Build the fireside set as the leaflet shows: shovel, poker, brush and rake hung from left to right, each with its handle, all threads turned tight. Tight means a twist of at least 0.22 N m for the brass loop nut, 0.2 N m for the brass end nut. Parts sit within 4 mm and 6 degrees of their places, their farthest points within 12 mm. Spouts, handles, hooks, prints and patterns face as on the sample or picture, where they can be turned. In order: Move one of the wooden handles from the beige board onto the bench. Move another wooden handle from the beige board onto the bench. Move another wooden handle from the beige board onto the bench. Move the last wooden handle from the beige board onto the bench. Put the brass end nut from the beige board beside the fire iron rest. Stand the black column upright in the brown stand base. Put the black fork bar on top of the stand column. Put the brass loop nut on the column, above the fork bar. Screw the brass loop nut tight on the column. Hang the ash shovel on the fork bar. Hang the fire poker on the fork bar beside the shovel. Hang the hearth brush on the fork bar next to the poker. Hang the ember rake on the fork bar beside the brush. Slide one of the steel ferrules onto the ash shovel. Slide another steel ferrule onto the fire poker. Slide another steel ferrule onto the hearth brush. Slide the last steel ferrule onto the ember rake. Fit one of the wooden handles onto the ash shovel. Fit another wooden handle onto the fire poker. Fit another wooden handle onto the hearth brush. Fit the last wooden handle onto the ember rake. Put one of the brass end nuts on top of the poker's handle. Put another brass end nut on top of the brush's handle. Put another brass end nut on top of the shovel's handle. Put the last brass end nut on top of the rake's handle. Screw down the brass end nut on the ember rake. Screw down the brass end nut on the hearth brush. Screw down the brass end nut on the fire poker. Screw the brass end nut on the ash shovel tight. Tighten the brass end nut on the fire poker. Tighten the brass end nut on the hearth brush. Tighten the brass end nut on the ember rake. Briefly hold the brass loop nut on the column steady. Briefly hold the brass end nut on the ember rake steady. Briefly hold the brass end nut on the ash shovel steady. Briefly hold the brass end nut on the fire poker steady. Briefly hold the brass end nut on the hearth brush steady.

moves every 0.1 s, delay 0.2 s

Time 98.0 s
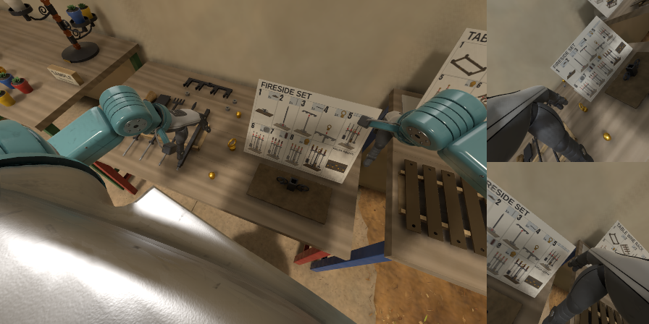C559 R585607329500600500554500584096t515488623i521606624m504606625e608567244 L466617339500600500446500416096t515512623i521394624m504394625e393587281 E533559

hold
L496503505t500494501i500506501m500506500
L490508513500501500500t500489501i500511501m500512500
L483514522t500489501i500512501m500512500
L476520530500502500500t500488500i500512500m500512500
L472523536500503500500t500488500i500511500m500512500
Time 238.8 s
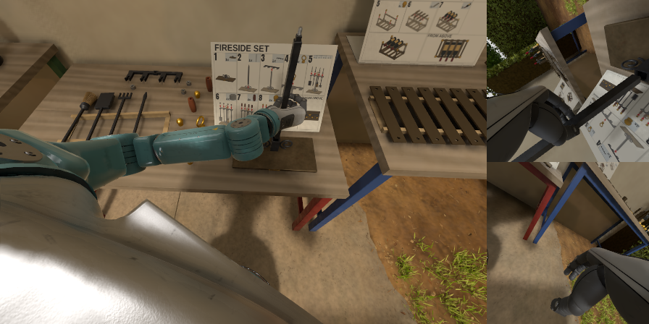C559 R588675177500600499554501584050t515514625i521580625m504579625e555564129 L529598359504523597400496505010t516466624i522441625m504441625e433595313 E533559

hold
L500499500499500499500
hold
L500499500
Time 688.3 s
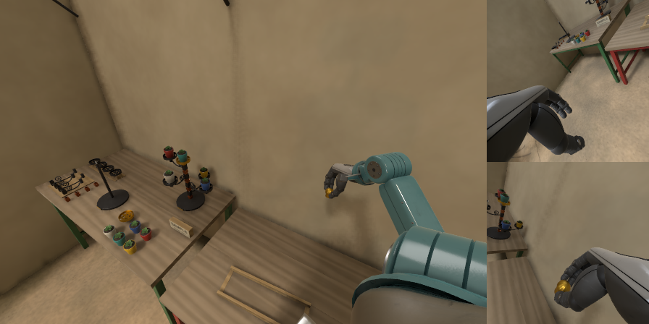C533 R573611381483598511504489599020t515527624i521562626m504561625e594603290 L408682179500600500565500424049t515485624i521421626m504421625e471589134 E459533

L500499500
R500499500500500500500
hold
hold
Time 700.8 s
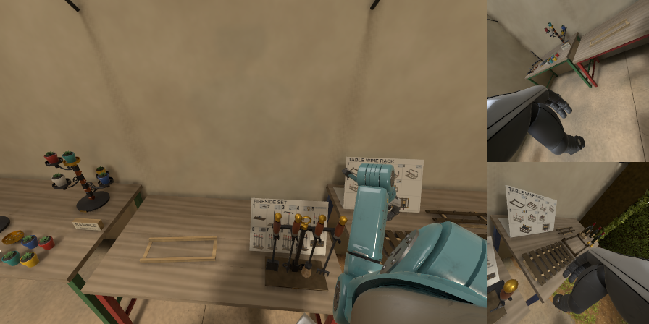C533 R605624363497600504598502522036t515521624i521572625m504573625e560616299 L408682179500600500565500424049t515485624i521421626m504421625e468587132 E459533

hold
R496504508499497501500
R492509515498493503500
R487513523496490505500
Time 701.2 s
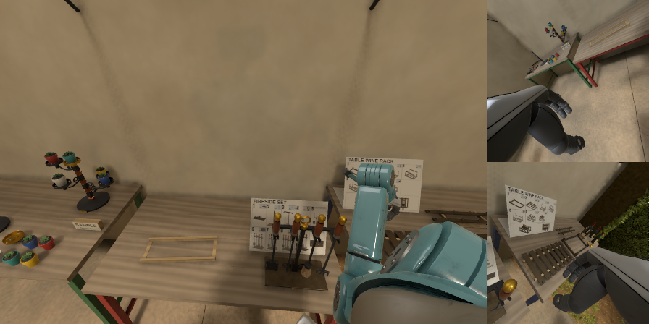C533 R605624364497600504597502522036t515521624i521572625m504573625e559616299 L408682179500600500565500424049t515485624i521421626m504421625e468587132 E459533

R484516530495487506500
R483517533495486507500
R483517530496487506500
R487513523497490505500
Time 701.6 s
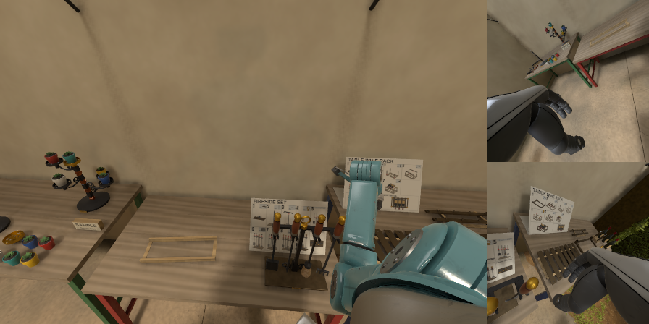C533 R599630374489599497592511537036t515521624i521572625m504573625e559613305 L408683179500600500565500424049t515485624i521421626m504421625e468587133 E459533

R491509516498493503500
R496504509499496502500
hold
hold
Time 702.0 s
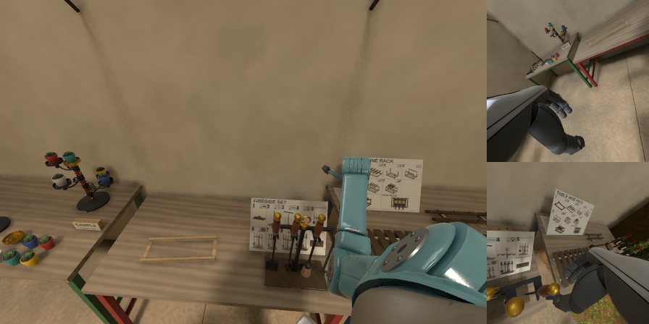C533 R594635383484598490585519548036t515521624i521572625m504573625e559610311 L408683179500600500565500424049t515485624i521421626m504421625e468587133 E459533

hold
R498499501500477500500t500502500
R496499503500453500500t500506499i500497500m500499500
R497499502501442500500t500501500i500500501m500500501
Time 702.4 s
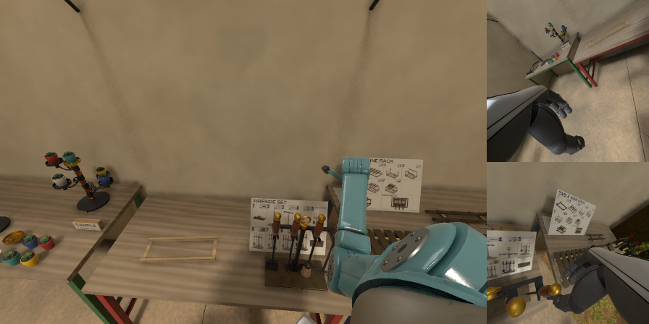C533 R594635383484598489583520552036t515521624i521572625m504573625e559610312 L408683179500600500565500424049t515485624i521421626m504421625e468587133 E459533

R498499500501441500500t500505499i500497500m500498500
R498499499500441500500t500497500i500501500m500499500
R497500499500442501500t500497501
R498500499500442501500
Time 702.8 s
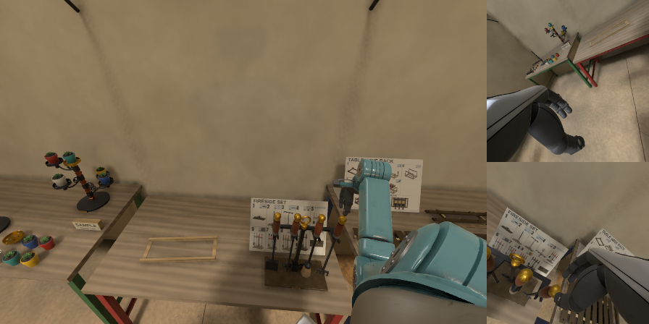C533 R593635384497598481518519596031t515525624i521570625m504572625e570609306 L408683179500600500565500424049t515485624i521421626m504421625e468587133 E459533

R499499498500441501500
R499499498500441501500
R499500498500442501500
R500500497500442501500
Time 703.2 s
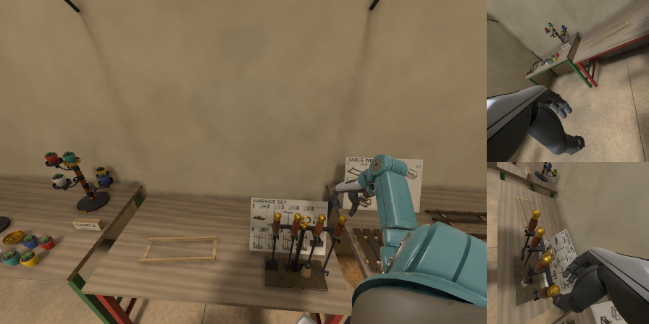C533 R592635383512598485439520577035t515522625i521572625m504572625e583602308 L408683179500600500565500424049t515485624i521421626m504421625e468587133 E459533

R500499497501442500500
R501499498501442500500
R502500498500442500500
R503500498500442500500
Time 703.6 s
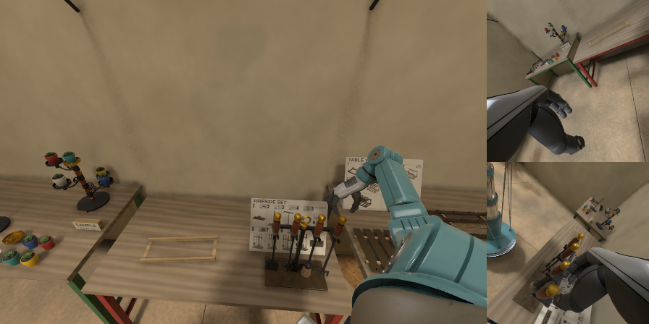C533 R592635382520598499402520505035t515522625i521572625m504572625e589589317 L408682179500600500565500424049t515485624i521421626m504421625e468587132 E459533

R503500499500442500500
R502499499500442500500
R502500500500445500500e497486510
R501508499500465500500
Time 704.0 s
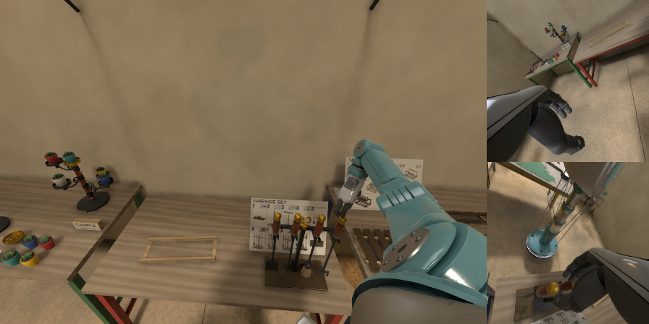C533 R593635382513598514432519430035t515522625i521572625m504572625e587578328 L408683179500600500565500424049t515485624i521421626m504421625e468587132 E459533

R501515499500487500500
R500519499
R500519501
R500517500
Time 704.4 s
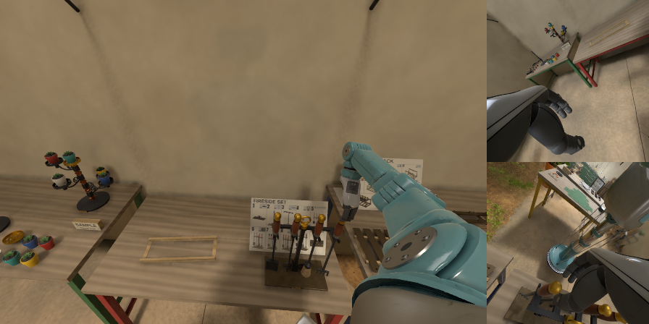C533 R593638382507598518467519408035t515522625i521572625m504572625e585575330 L408682179500600500565500424049t515485624i521421626m504421625e468587133 E459533

R499513500t500504500i500497500m500498500
R500507500500500500500t500506500i500495500m500496500
Rt500506499i500495500m500496500
Rt500506500i500495500m500496500
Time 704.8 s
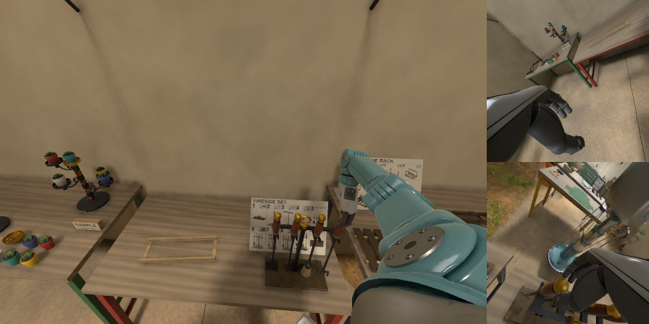C533 R593645382507598518466519408032t515524625i521571625m504571625e581576332 L408682179500600500565500424049t515485624i521421626m504421625e468587132 E459533

Rt500505500i500495500m500496500
Rt500499500i500499500m500496500
Rm500495500
Rm500495500
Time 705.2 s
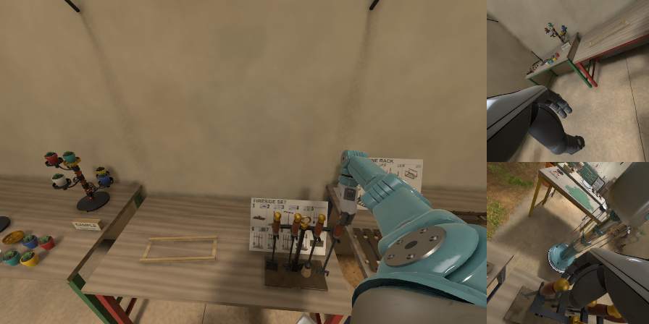C533 R593645382506598518466519408022t515528625i521566626m504565625e581576332 L408682179500600500565500424049t515485624i521421626m504421625e468587132 E459533

Rm500495500
Rt500504499i500497499m500500499
Rt500509498i500495499m500500499
Rt500508498
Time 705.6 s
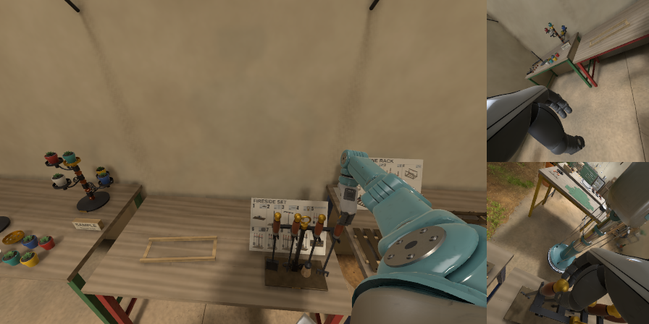C533 R593645382506598518466519408022t515526625i521566626m504561625e581576332 L408682179500600500565500424049t515485624i521421626m504421625e468587132 E459533

R500500500500504500500m500499500
R499500500500524500500t501508498i499494498m500498499
R498500501500545500500i499493498
R498501501500555500500m500497499e517503487
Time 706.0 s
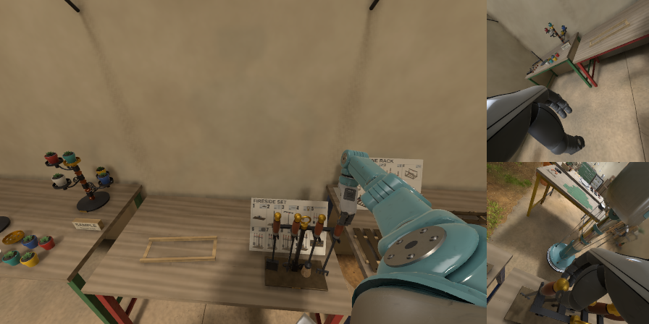C533 R593645382508598518461519410020t515529624i522566626m504562625e581576332 L408682179500600500565500424049t515485624i521421626m504421625e468587132 E459533

R498501501500557500500t502509498
R498500501500558500500t502510497i500492498
R498500502500558501500t503512497
R498501502500558501500t503513497i499492498
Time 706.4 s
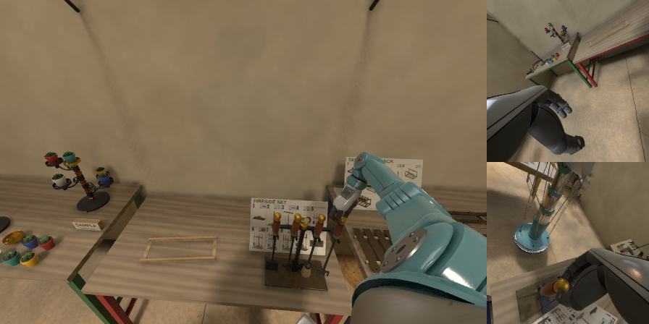C533 R593646383518598507408520465019t514529624i521565625m504560624e587578327 L408683179500600500565500424049t515485624i521421626m504421625e468587133 E459533

R499500502500558500500
R499500502500558500500
R500501502500558500500
R500501502501558500500
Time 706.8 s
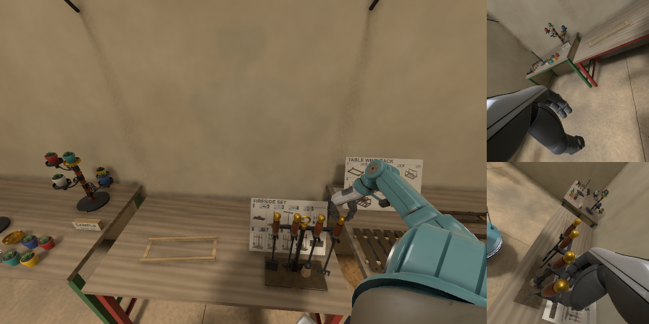C533 R593645383518598491413520545018t514529624i521564625m504560624e596586312 L408683179500600500565500424049t515485624i521421626m504421625e468587133 E459533

R500501502501558500500e494522476
R500501502501558500500
R500501502500559500500
R501501502500559500500
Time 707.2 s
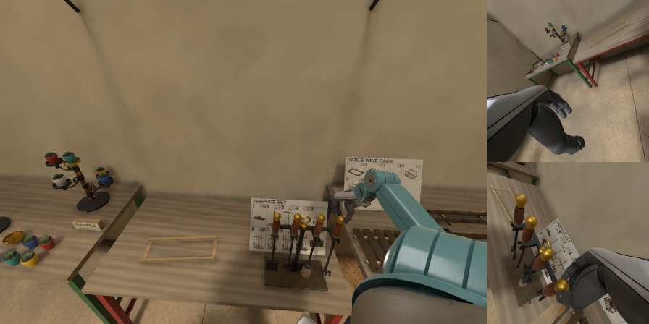C533 R593645383505598481476519595018t514529624i521564625m504560624e597594300 L408683179500600500565500424049t515485624i521421626m504421625e468587133 E459533

R501501501500558499500
R501501501500558499500
R501501500500558499500
R501501499499558499500
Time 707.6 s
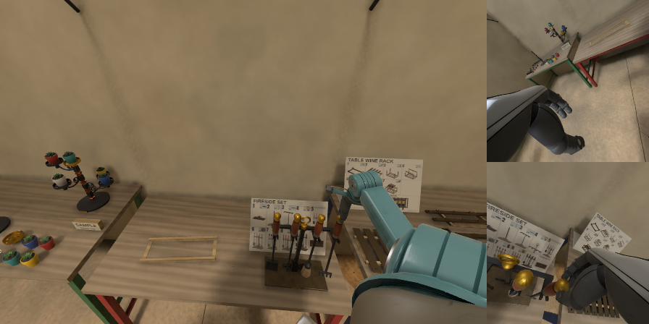C533 R593645384489598484556519581018t514529624i521565625m504560625e590602298 L408683179500600500565500424049t515485624i521421626m504421625e468587133 E459533

R501501498499558499500
R500501498499558500500
R499501498499558500500t505512497i500491497
R499501498499558499500
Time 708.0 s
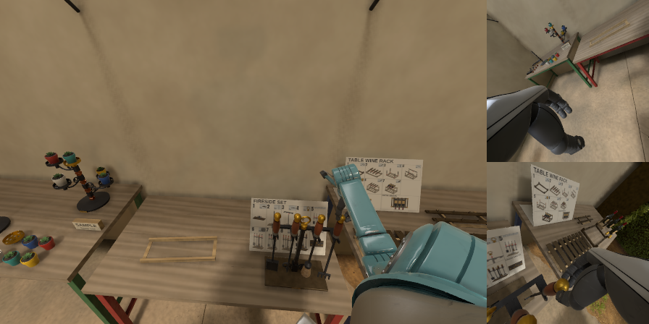C533 R594645384481598498597519511018t514529624i521565625m504560625e576606307 L408683179500600500565500424049t515485624i521421626m504421625e468587133 E459533

R498501498499558499500
R498500498499558500500
R498500498499558500500
R497500498499558500500
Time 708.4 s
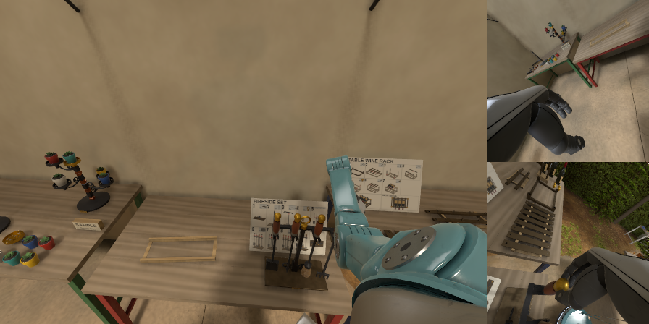C533 R594646383486598514573520434018t515529624i522565625m504560624e565601321 L408683179500600500565500424049t515485624i521421626m504421625e468587133 E459533

R497500498499554500500
R498500499499534500500
Rt502510497i499492498m500499500
R500500500500502499500t502508498i499493498m501500500
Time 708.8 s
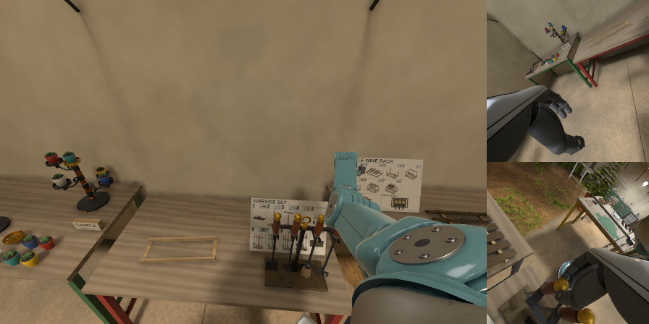C533 R594646382499598519504519402018t516529624i522565625m504560624e562588334 L408683179500600500565500424049t515485624i521421626m504421625e468587132 E459533

hold
R500500500500500500500
hold
Rt502506499i500495499m500499500
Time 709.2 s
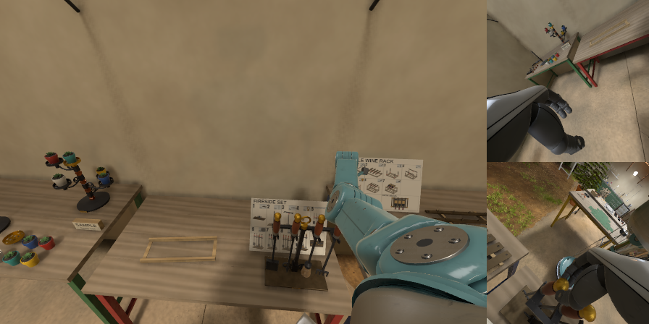C533 R594646382500598519500519402019t515529624i521565625m505561625e563586335 L408683179500600500565500424049t515485624i521421626m504421625e468587133 E459533

Rt501502500i500498500
Rt500499500i500501500m500501500
Rt500499500i500501500m500502500
Rt500498500i500502500m500503500
Rt500498500i500502500m500503500
Rt500495500i500505500m500507500
Ri500505500m500507500
Ri500503500m500506500
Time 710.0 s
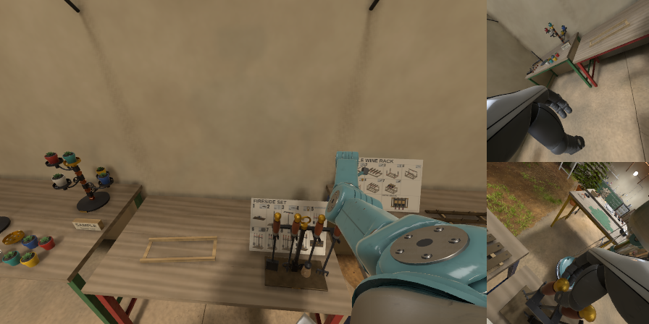C533 R594646382500598519500519402024t515527624i522568626m504564625e563586335 L408683179500600500565500424049t515485624i521421626m504421625e468587133 E459533

hold
R500499500500496500500t500499500
R501496501500477500500
R502494502500455500500
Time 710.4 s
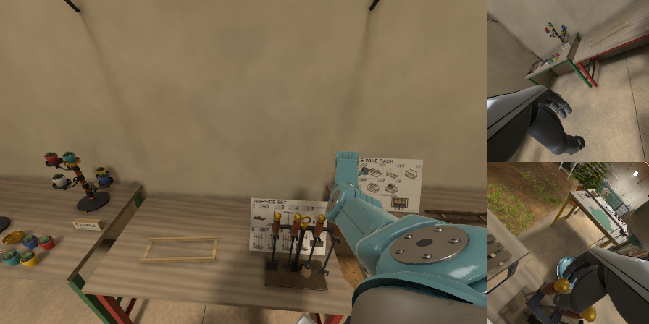C533 R594646382500598519500519402034t515523624i522572626m504571625e563586335 L408683179500600500565500424049t515485624i521421626m504421625e468587133 E459533

R501496502500444500500e493533476
R501498501500442500500
R501500502500442500500
R500501502500442500500
